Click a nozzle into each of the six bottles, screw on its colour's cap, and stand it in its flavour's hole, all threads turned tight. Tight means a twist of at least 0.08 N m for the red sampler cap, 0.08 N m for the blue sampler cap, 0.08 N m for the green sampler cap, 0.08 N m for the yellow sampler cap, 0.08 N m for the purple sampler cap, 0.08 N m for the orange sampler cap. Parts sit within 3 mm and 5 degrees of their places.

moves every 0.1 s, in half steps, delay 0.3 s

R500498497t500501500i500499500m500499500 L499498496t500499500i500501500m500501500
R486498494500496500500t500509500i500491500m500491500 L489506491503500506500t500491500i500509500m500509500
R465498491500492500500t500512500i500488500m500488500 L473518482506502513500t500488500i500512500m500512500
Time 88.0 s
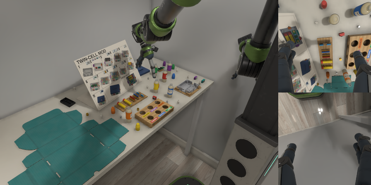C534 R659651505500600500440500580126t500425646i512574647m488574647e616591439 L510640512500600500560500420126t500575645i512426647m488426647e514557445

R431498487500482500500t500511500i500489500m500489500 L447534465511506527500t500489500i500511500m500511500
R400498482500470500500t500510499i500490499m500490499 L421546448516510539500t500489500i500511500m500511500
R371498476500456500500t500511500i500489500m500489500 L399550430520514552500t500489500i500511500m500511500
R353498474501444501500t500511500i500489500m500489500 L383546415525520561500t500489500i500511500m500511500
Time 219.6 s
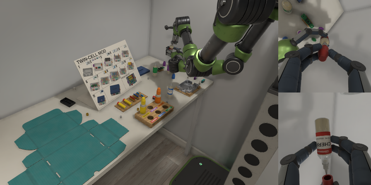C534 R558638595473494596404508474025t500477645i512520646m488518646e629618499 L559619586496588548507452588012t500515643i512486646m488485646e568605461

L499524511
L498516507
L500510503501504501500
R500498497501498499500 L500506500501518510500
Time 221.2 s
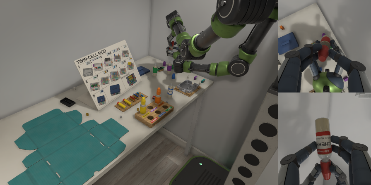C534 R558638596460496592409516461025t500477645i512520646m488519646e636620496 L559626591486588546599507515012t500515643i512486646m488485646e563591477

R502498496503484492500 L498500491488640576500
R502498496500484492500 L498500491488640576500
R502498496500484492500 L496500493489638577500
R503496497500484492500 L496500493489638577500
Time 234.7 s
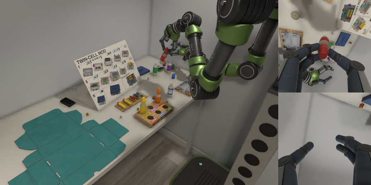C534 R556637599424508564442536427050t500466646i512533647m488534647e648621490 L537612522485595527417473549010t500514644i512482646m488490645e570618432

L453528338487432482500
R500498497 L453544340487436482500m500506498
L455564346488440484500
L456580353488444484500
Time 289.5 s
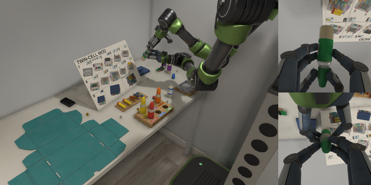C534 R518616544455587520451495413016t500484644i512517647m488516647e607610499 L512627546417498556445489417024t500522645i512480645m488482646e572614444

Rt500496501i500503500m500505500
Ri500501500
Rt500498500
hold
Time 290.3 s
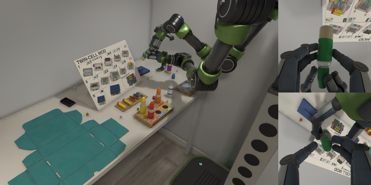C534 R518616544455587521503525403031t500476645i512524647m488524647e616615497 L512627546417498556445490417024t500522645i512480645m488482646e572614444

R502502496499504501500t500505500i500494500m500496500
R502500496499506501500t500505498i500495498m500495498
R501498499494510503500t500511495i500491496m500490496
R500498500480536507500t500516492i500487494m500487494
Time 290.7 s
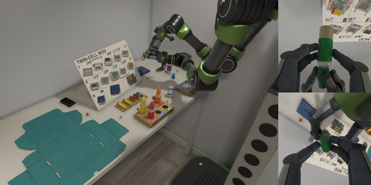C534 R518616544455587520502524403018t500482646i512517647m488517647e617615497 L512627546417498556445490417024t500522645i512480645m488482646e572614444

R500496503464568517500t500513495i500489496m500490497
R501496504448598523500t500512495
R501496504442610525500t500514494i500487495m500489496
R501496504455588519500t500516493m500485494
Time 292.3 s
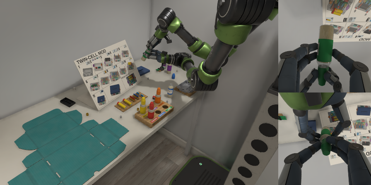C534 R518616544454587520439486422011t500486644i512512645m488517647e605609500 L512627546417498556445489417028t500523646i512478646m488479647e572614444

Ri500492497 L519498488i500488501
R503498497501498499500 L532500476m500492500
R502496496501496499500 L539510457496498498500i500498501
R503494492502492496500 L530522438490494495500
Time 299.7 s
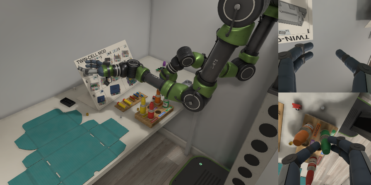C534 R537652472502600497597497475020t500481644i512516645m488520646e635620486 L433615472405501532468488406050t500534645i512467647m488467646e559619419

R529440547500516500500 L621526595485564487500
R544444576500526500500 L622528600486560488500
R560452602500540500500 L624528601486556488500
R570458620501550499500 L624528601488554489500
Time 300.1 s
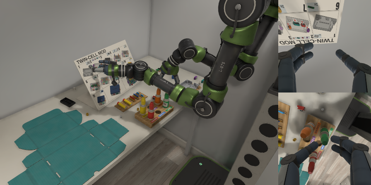C534 R538643473502600497597498475028t500477645i512522646m488522646e633620485 L447619484422512561438486423050t500534645i512467647m488467646e569621412

R577468630501558499500 L624528601488552489500
R578476634501564499500 L625530600488550489500
R581486637501568499500 L624530601488546489500
R581492637501572499500 L624530601489544491500
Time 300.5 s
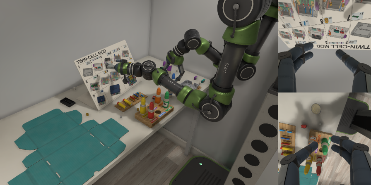C534 R546635488501600497590498456028t500477645i512522646m488522646e636620487 L466624500444522580417486446050t500534645i512467647m488467646e575621407

R581496637501576499500 L624530601491542490500
R580500636501578499500 L625530603491542490500
R580504636503578500500 L622530602491542490500
R580510636503576500500 L622530602491542490500
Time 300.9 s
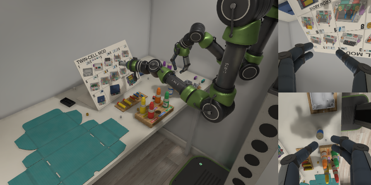C534 R558633509500600496569497427028t500477645i512522646m488522646e643621489 L485628515466529589406488468050t500534645i512467647m488467646e576621405

R580516636501570499500 L622532602489540491500
R578524634501564499500 L625532603492536491500
R574530624501554499500 L625532603493534493500
R565532611501546499500 L625532603493530493500
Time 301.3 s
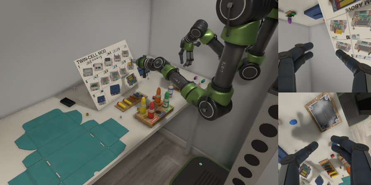C534 R570634530498600496534497406028t500477645i512522646m488522646e646621490 L504634531487535593401492489050t500534645i512467647m488467646e574621408

R554528589501532499500 L624530601495528494500
R539522567501522499500 L625530603495524494500
R526514541 L624532601493522495500
R513508520503506500500 L624532601493520495500
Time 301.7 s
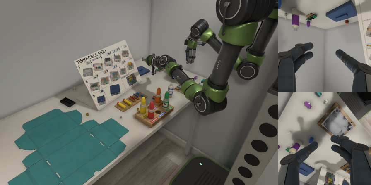C534 R581638549498600496506497400028t500477645i512522646m488522646e647621490 L523639547505539592400496507050t500534645i512467647m488467646e571621414

L616532592496516496500
L603532582497514497500
L579536561
L553536541
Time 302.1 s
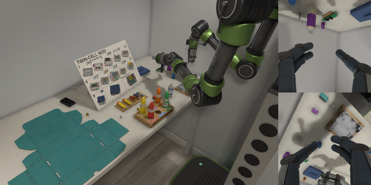C534 R584640556498600497499497400028t500477645i512522646m488522646e646621491 L542644563516542589402499518050t500534645i512467647m488467646e570620424

L530528521
R500498497
hold
hold
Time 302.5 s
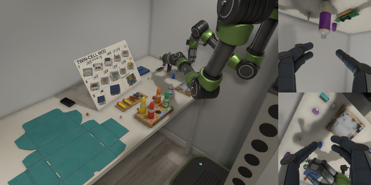C534 R585641556498600498499498400028t500477645i512522646m488522646e647621491 L554650573521542588403500523050t500534645i512467647m488467646e570618434

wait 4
R499498496 L497498497
L496498496
hold
hold
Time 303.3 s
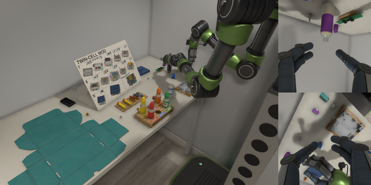C534 R585641556498600498499498400028t500477645i512522646m488522646e647621491 L555651574521542588403500523050t500534645i512467647m488467646e571617435

hold
hold
L503512503
L504526507
L506544516
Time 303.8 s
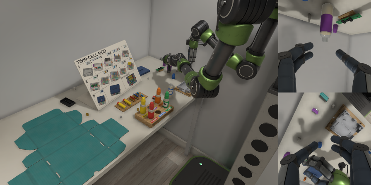C534 R584640556498600498499498400028t500477645i512522646m488522646e647621491 L555651574521542588403500523050t500534645i512467647m488467646e570617435

L507556520
L509564525
L509566525
L507556520
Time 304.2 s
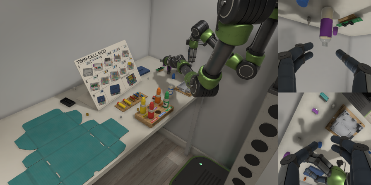C534 R584640556498600498499498400028t500477645i512522646m488522646e647621491 L555655575521542588403500523050t500534645i512467647m488467646e570617437

L506544516
L505526509
hold
hold
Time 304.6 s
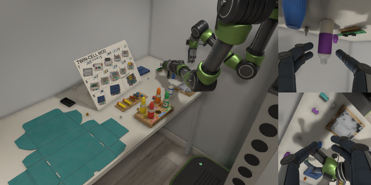C534 R584640556498600498499498400028t500477645i512522646m488522646e647621491 L556665579521542588403500523050t500534645i512467647m488467646e570614444

hold
hold
hold
Rt500502500i500499500m500499500 L500500497500502500500t500495500i500505500m500505500
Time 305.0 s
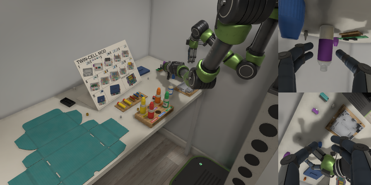C534 R584640556498600498499498400028t500477645i512522646m488522646e647621491 L557668580521542588403500523050t500534645i512467647m488467646e570613447

Rt500507498i500495499m500495499 L500498497501502501500
Rt500503499i500498500m500498500 L500498497500502503500t500495500i500505500m500505500
Rt500499500i500500501m500500501 L500498497501502504500t500495500i500506500m500505500
Ri500502501m500502501 Lt500495500i500506500m500505500
Rm500501500 L500498497500500500500t500495500i500506500m500505500
Lt500495500i500506500m500505500
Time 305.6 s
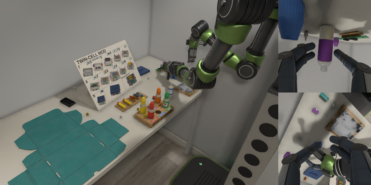C534 R584640556498600498499498400021t500481644i512519646m488520646e647621491 L557668580521542588403499524040t500529645i512472647m488471647e570613447

R499498501 L499498499500500500500t500495500i500506500m500505500
R490498525 L500498497500500500500t500501500i500502500m500505500
R480500556500502500500 L499494496500498500500t500501500i500501499m500505500
R464500594501504499500 L493470490500492500500t500495498i500505498m500502499
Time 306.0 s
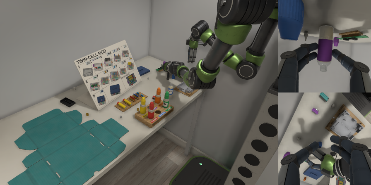C534 R584640556498600498499498400025t500478645i512521647m488521647e647621491 L557668580521542588403499524029t500524646i512478647m488477647e570613447

R454506622 L484444479501484499500t500487496i500509497m500505498
R452532629503504497500 L463428453500464497500t500481493i500512496m500509496
R457566622503506497500 L440428425500442497500t500483494i500514496m500511496
R465604599504506499500 L422452398497424497500m500512496
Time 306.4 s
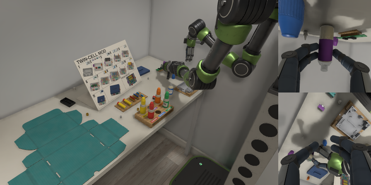C534 R581641565498600498498498400025t500478645i512521647m488521646e642621495 L556666580520543588403498522027t500524645i512480646m488480647e570613446

R474626575504506499500 L412482388499414499500t500486495
R483622547 L413526392499416499500i500514495
R491600529 L421562404500426500500
R496566514 L444570432500450500500
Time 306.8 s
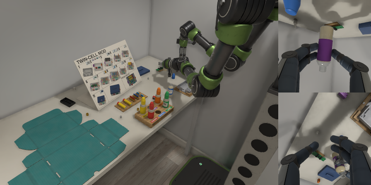C534 R574651583500600498495498400025t500478645i512521647m488521646e632618506 L547657569494543590400500494024t500521644i512480647m488479646e572617436

L467556460
L485532481501488501500
hold
R502500496
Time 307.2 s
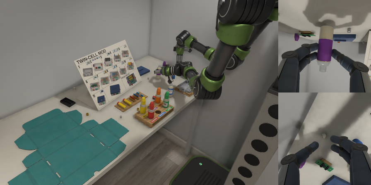C534 R573666589500600499494499400025t500478645i512521647m488521646e631617509 L535665556463544582409500459024t500521644i512480647m488479646e573618433

hold
hold
hold
R497518497501500499500
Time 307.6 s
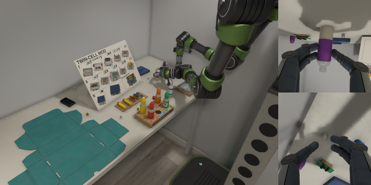C534 R573667589500600500494500400025t500478645i512521647m488521646e631617508 L534667554460543581410500456024t500521644i512480647m488479646e573617434

R494536497
R494552497
R496554498
R499540499
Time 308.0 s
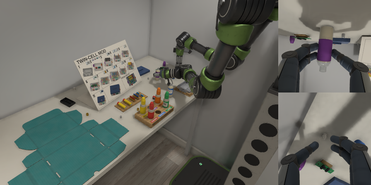C534 R573668589500600500494500400025t500478645i512521647m488521646e631617508 L534668554460543581410500456024t500521644i512480647m488480646e573617434

hold
hold
hold
hold
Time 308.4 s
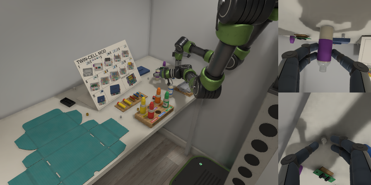C534 R572676589501600500494500400025t500478645i512521647m488521646e630617509 L533668554460543581410500456024t500521644i512480647m488480646e573617434

R501498499
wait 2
R501498499t500507501i500495501m500495500
hold
Rt500507501i500495501m500496500
Rt500506500i500493500
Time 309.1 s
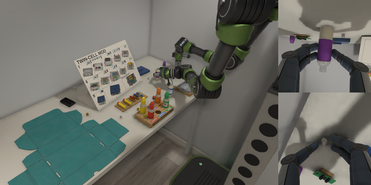C534 R572677589500600500494500400025t500478645i512521647m488521646e630617509 L534668554460543581410500456024t500521644i512480647m488480646e573617434

Ri500492499
Rt500503499i500493498
Ri500494498
Rt500503499i500492498
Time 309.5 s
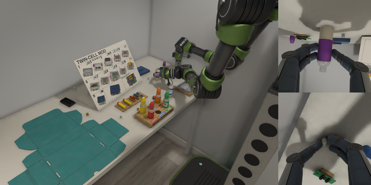C534 R572677589500600500494500400011t500487646i512514648m488516646e630617509 L534668554460543581410500456024t500521644i512480647m488480646e573617434

Rt500504498i500491497
Rt500506498i500491497
Rt500507498i500490496
Rt500508498 Lt500487496i500515495m500512496
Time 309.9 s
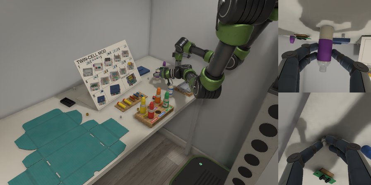C534 R572677589500600500494500400008t500488646i512510647m488516646e630617508 L534668554460543581410500456024t500521644i512480647m488480646e573617434

Rt500508498i500489495
hold
R500496497
R496480496498504504500
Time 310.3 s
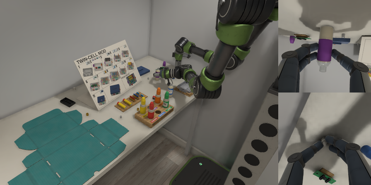C534 R572677589500600500494500400007t500489646i512510647m488516646e630617508 L534668554460543581410500456024t500521644i512480647m488480646e573617434

R485462492497510511500
R454454485491528529500
R423454478486546547500
R395454473480566564500
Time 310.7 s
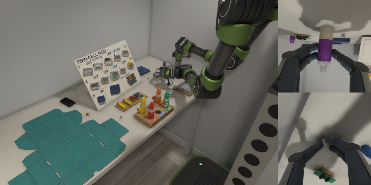C534 R572675589500600500493500400007t500489646i512510647m488516646e630617508 L534668554460543581410500456024t500521645i512480647m488480646e573617434

R382452474474578572500
R378448478469586576500
R383446484465590575500
R391444490461594573500
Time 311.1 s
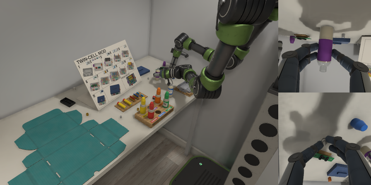C534 R560669586475597496470488405007t500489646i512510647m488516646e629617509 L534668554460543581410500456024t500521645i512480647m488480646e573617434

R402442499457596569500
R413442506454596563500
R426444510452598560500
R437448514449598554500
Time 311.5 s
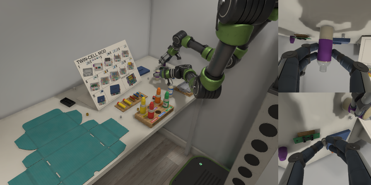C534 R541660583438579501442455432007t500489646i512510647m488516646e627616510 L534668554460543581410500456024t500521645i512480647m488480646e573617434

R448452514445600550500
R462458515441600545500
R473466511439600539500
R484476506436600534500
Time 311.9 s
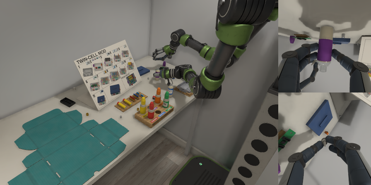C534 R529652586422559521438424480007t500489646i512510647m488516646e625615512 L534668554460543581410500456024t500521645i512480647m488480646e573617434

R492484500432600529500
R499494490428598522500
R508500479426598516500
R515506465423596510500
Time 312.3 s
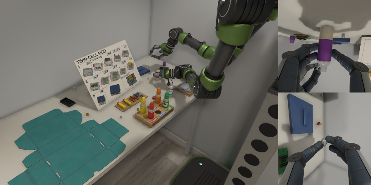C534 R524646588427553544460416535007t500489646i512510647m488516646e622614513 L534668554460543581410500456024t500521645i512480647m488480646e573617434

R518510451422596503500
R520510436419594497500
R522508423418592490500
R526506406416588484500
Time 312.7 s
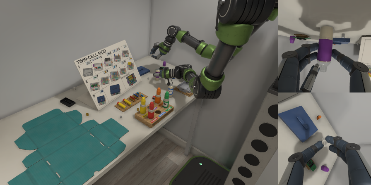C534 R526647586448567553497436577007t500489646i512510647m488516646e620613514 L533668554460543581410500456024t500521645i512480647m488480646e573617434

R527500395416586479500
R525496391418578475500
R524492395426568472500
R519498413442550477500
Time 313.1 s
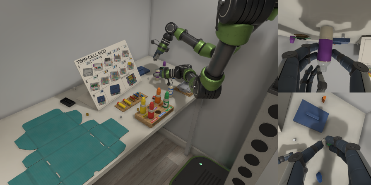C534 R530649574475589538537472589007t500489646i512510647m488516646e617611515 L533668554460543581410500456024t500521645i512480647m488480646e573617434

R513502437460534482500
R508506464476520489500
hold
hold
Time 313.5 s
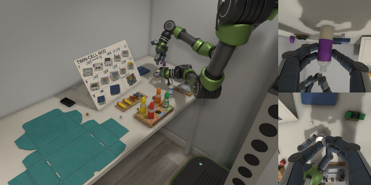C534 R533649558495600507564497577007t500489646i512510647m488516646e614610516 L533668554460543581410500456024t500521645i512480647m488480646e573617434

hold
hold
R500504497504500502500
R502508496507500502500
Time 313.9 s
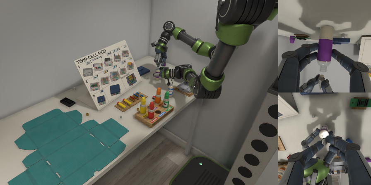C534 R534650555499600500569500573007t500489646i512510647m488516646e614610516 L533668554460543581410500456024t500521645i512480647m488480646e573617434

R500512494
R500510494506500500500 Lt500487497i500516494
R500508497
hold
hold
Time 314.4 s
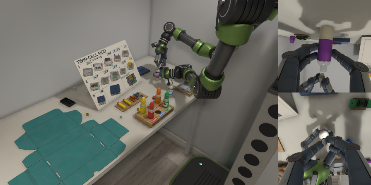C534 R534651555499600503569499572007t500489646i512510647m488516646e615611515 L534668554460543581410500456024t500521645i512480647m488480646e573617434

hold
R500500497
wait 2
R499500499500500497500
R497500497
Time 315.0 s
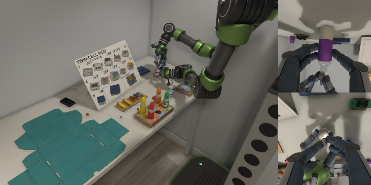C534 R534652555499600504569498572007t500489646i512510647m488516646e615611514 L534668554460543581410500456024t500522646i512481646m488480646e573617434

R497500497502500496500
hold
hold
hold
hold
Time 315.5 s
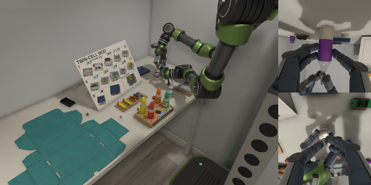C534 R534652555500600504569497572007t500489646i512510647m488516646e614610514 L534668554460543581410500456024t500522646i512481646m488480646e573617434

Rt500494499i500505499m500507500
Rt500489502i500509502m500512503
Rt500483504i500512503m500512502
Rt500483504i500512503m500512502
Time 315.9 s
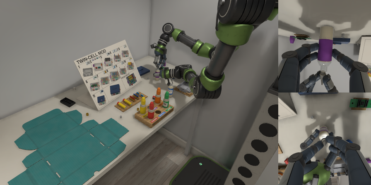C534 R534652554501600504569496572007t500489646i512510647m488516646e614610514 L534668554460543581410500456024t500522646i512481646m488480646e573617434

Rt500483502i500512502m500512501 Lt500485495i500514495
Rt500482501i500512502m500512501
Rt500482500i500512501m500512500
Rt500482499i500512501m500512500
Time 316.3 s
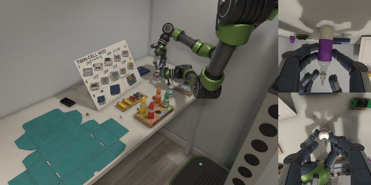C534 R534652555501600504569496572034t500474649i512521650m488529649e614610514 L534668554460543581410500456024t500522646i512481646m488480646e573617434

Rt500482498i500512500m500512499
Rt500485498i500512500m500512499
Rt500489499i500513500m500511499
Rt500491499i500513499m500509499
